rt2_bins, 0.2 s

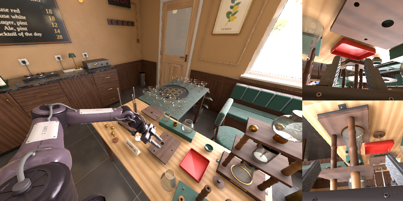R 549 -438 212, 24 67 -70, -94 34 1, 110. L 482 194 138, 17 -69 -70, 97 23 0, 40. Base. Head 30 33. Camera 132 44 696, 72 42 -55, 51 -86 0

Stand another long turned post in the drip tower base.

0 128 128 128 128 128 128 0 121 91 129 128 128 101 163 128 128 128 128 128
